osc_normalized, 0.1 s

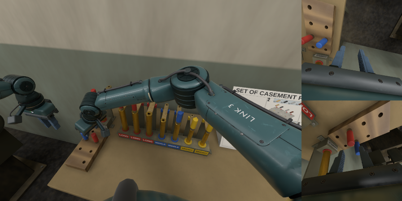R 493 190 124, 26 33 -91, -79 61 0, 38. L 525 350 150, 1 -1 -100, 38 92 0, 35. Base. Camera 114 -14 576, 76 -12 -64, -16 -99 0

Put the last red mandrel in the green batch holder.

[-0.003, 0.002, -0.023, 0.000, 0.000, 0.000, 0.31, 0.000, 0.000, 0.000, 0.000, 0.000, 0.000, 0.37, 0.000, 0.000, 0.000]
